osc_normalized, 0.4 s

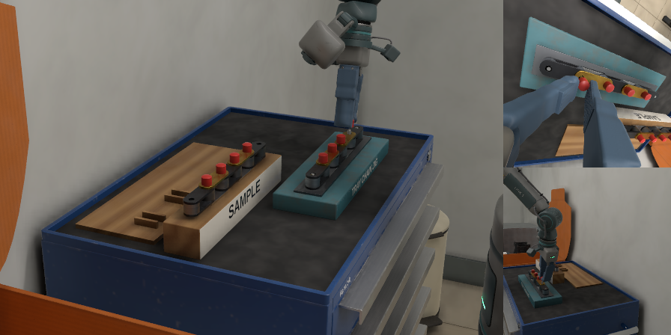R 453 -196 87, 0 29 -96, 1 96 29, 14. Base. Camera 176 1174 558, 29 -88 -38, -95 -32 1

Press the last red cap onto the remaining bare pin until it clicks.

[0.000, 0.010, 0.004, 0.000, 0.000, 0.000, 1.00, 0.000, 0.000, 0.000]
